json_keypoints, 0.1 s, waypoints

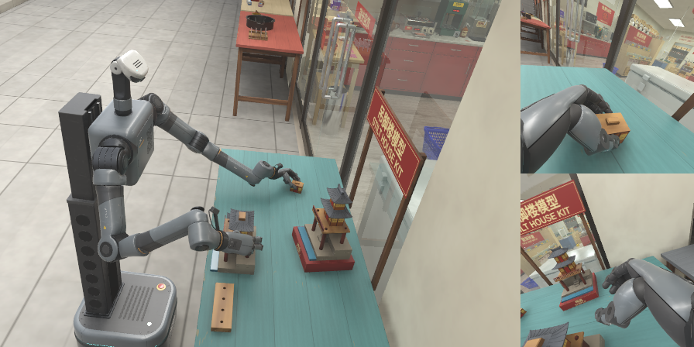R 576 -334 280, 24 78 -58, 96 -29 1, 39, tips 16 19 124, 26 74 124, 6 74 125, -13 40 67. L 789 392 36, 77 -21 -60, -26 -96 0, 37, tips 17 -19 123, 26 -72 125, 6 -72 125, -13 -40 61. Base. Camera 561 -1429 1273, 2 84 -55, 99 5 11
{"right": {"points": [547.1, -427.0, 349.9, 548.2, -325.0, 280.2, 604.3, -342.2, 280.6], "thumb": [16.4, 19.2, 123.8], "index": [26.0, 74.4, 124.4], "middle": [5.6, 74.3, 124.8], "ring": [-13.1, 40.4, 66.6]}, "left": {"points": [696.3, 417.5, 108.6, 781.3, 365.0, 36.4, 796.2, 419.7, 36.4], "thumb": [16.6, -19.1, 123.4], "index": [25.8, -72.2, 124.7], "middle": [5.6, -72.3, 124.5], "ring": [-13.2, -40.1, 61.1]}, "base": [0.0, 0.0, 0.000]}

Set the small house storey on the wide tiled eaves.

{"right": {"points": [547.8, -426.5, 350.8, 547.7, -325.0, 280.2, 604.7, -342.2, 280.6], "thumb": [16.5, 19.0, 123.9], "index": [25.8, 73.5, 125.0], "middle": [5.6, 74.2, 124.8], "ring": [-13.2, 40.4, 66.2]}, "left": {"points": [696.3, 416.1, 109.2, 783.4, 371.9, 36.4, 794.1, 412.7, 36.7], "thumb": [18.5, -38.0, 119.6], "index": [24.9, -61.5, 122.6], "middle": [5.6, -63.5, 122.2], "ring": [-13.2, -40.1, 59.1]}, "base": [0.0, 0.0, -0.001]}
